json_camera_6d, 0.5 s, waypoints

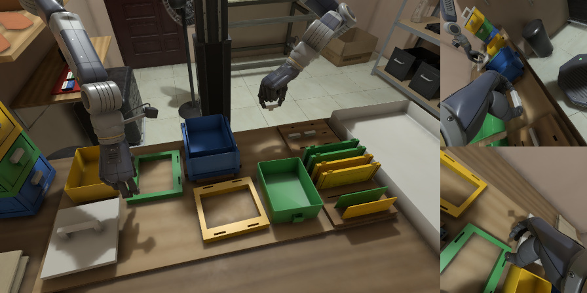R -233 96 651, -2 56 83, 18 82 -55, 34, tips 15 22 125, 24 71 125, 6 71 126, -10 40 66, -21 39 59. L 173 -145 815, 5 78 63, 98 -16 12, 24, tips 15 -20 124, 15 -73 125, 7 -45 64, -10 -42 56, -22 -41 51. Base. Camera 627, -2 -71 -70
{"right": {"position": [-0.233, 0.096, 0.651], "rotation": [0.984, -0.140, 0.113, 0.179, 0.818, -0.546], "gripper": 0.034, "thumb": [0.015, 0.022, 0.125], "index": [0.024, 0.071, 0.125], "middle": [0.006, 0.071, 0.126], "ring": [-0.010, 0.040, 0.066], "little": [-0.021, 0.039, 0.059]}, "left": {"position": [0.173, -0.145, 0.815], "rotation": [-0.193, -0.608, 0.770, 0.980, -0.158, 0.121], "gripper": 0.024, "thumb": [0.015, -0.020, 0.124], "index": [0.015, -0.073, 0.125], "middle": [0.007, -0.045, 0.064], "ring": [-0.010, -0.042, 0.056], "little": [-0.022, -0.041, 0.051]}, "base": [0.000, 0.000, 0.000]}

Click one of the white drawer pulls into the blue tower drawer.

{"right": {"position": [-0.234, 0.096, 0.651], "rotation": [0.984, -0.140, 0.112, 0.179, 0.818, -0.546], "gripper": 0.034, "thumb": [0.015, 0.022, 0.125], "index": [0.024, 0.072, 0.126], "middle": [0.006, 0.072, 0.126], "ring": [-0.010, 0.040, 0.066], "little": [-0.021, 0.039, 0.059]}, "left": {"position": [-0.026, -0.165, 0.812], "rotation": [-0.194, -0.608, 0.770, 0.980, -0.156, 0.125], "gripper": 0.009, "thumb": [0.016, -0.042, 0.119], "index": [0.018, -0.051, 0.119], "middle": [0.007, -0.045, 0.064], "ring": [-0.010, -0.042, 0.057], "little": [-0.022, -0.041, 0.051]}, "base": [0.000, 0.000, 0.000]}
